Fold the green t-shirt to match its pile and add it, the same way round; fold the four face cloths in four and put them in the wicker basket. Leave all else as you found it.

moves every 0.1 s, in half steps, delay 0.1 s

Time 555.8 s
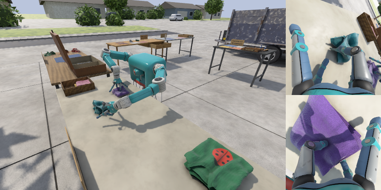C529 R438654557509599487444516582033t500473623i596500609m500519623r404500608e399576623 L430641452425555535450417524040t500527624i592500612m500474623r410500614e529601475

hold
Rt500499501m500494500
Rm500494500
Rm500494500
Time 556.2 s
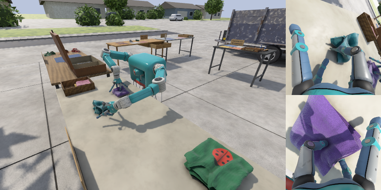C529 R438654557509599487444516582029t500472622i596500609m500514624r404500608e399576623 L430641452425555535450417524040t500527624i592500612m500474623r410500614e529601475

Rm500494499
Rt500499500m500493499
Rm500493499
R500502500m500493501
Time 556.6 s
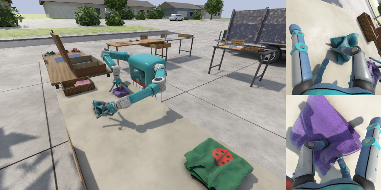C529 R438654557509599487444516582023t500472623i596500609m500508624r404500608e399576623 L430641452425555535450417524040t500527624i592500612m500474623r410500614e529601475

Rm500493501
Rm500492499
Rt500508498i499500501m500487490r502500502
Rt500515495i496500503m500478482r505500504
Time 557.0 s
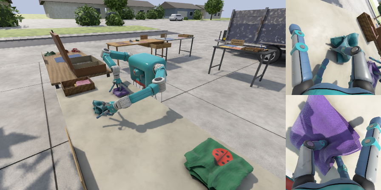C529 R438654557509599487444516582019t500471623i596500609m500503626r404500608e399576623 L430641452425555535450417524040t500527624i592500612m500474623r410500614e529601475

Rt500519493i494500505m500477478
Rm500481482r505500504
R500502503i495500504m500481484r505500504
Ri495500504m500481485r505500504
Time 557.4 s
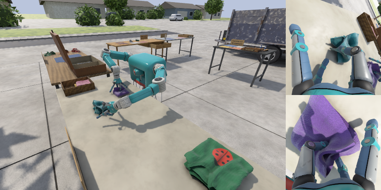C529 R438654557509599487444516582008t500475622i591500613m500496620r409500612e399576623 L430641452425555535450417524040t500527624i592500612m500474623r410500614e529601475

Ri494500504r506500504
Rr506500504
Ri497500502r506500504
Ri496500502r506500503
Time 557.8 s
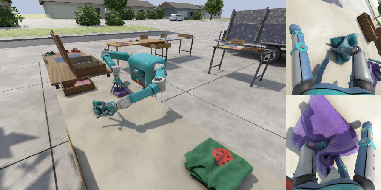C529 R438654557509599487444516582008t500475622i585500617m500496620r415500617e399576623 L430641452425555535450417524040t500527624i592500612m500474623r410500614e529601475

Ri496500502
hold
Ri496500502r504500502
Ri496500502r504500502
hold
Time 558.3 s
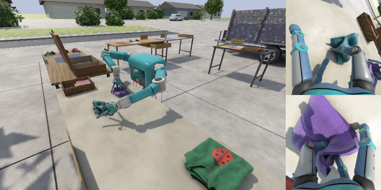C529 R438654557509599487444516582008t500475622i580500620m500496620r421500620e399576623 L430641452425555535450417524040t500527624i592500612m500474623r410500614e529601475

Ri497500501
hold
Ri498500501
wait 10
R500496503500500500500
R500486503
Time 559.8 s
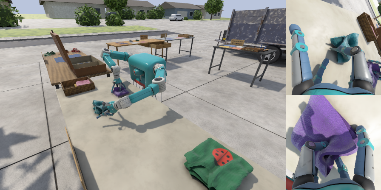C529 R438654557509599487444516582008t500475622i575500622m500496620r424500622e399576623 L430641452425555535450417524040t500527624i592500612m500474623r410500614e529601475

R499472504498502499500
R497456503495504496500m500480485
R496448505495506496500
R495446506495508496500t500516493m500480485
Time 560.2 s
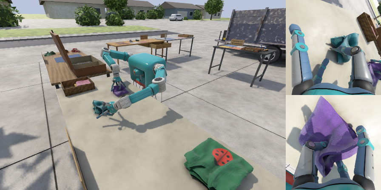C529 R438649557510598485446518582008t500475622i575500622m500496620r424500622e398574625 L430641452425555535450417524040t500527624i592500612m500474623r410500614e529601475

R495444506493510496500m500480485
R492442506493514496500m500480485
R489444509493516496500m500480485
R488446511491518495500m500480485
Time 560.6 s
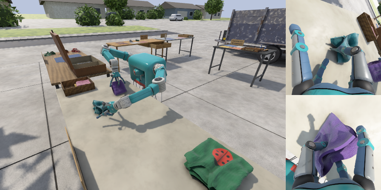C529 R436637558512597479453524585007t500474622i575500622m500495621r424500622e397568631 L430641452425555535450417524040t500527624i592500612m500474623r410500614e529601475

R488450511491516495500
R487456510493514496500m500480485e500474531
R491466508497510497500e502478523
R495478506498506499500e500492513
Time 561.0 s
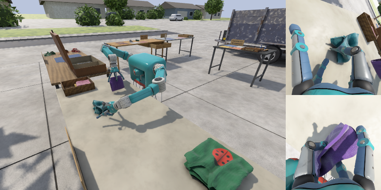C529 R433627560512595472464530588007t500474623i575500622m500494621r424500622e396563639 L430641452425555535450417524040t500527624i592500612m500474623r410500614e529601475

R497488503t500518492
Rm500480485
hold
R502498501
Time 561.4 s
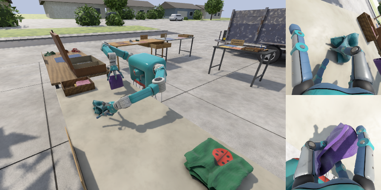C529 R432624561512595471467531589006t500473623i575500622m500493621r424500622e395562641 L430641452425555535450417524040t500527624i592500612m500474623r410500614e529601475

hold
Rm500480484
hold
hold
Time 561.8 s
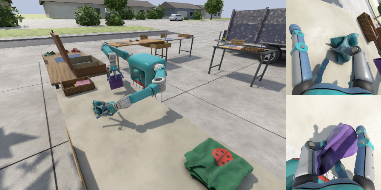C529 R432624561512595471467531589006t500473623i575500622m500492621r424500622e395562641 L430641452425555535450417524040t500527624i592500612m500474623r410500614e529601475

hold
hold
hold
hold
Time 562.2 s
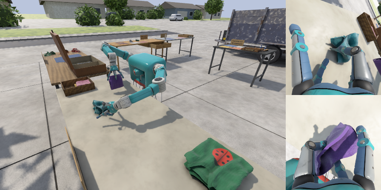C529 R432624561512595471467531589006t500473623i575500622m500492621r424500622e395562641 L430641452425555535450417524040t500527624i592500612m500474623r410500614e529601475

hold
hold
hold
hold
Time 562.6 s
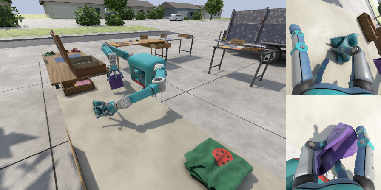C529 R432624561512595471467531589006t500473623i575500622m500492621r424500622e395562641 L430641452425555535450417524040t500527624i592500612m500474623r410500614e529601475

hold
hold
hold
hold
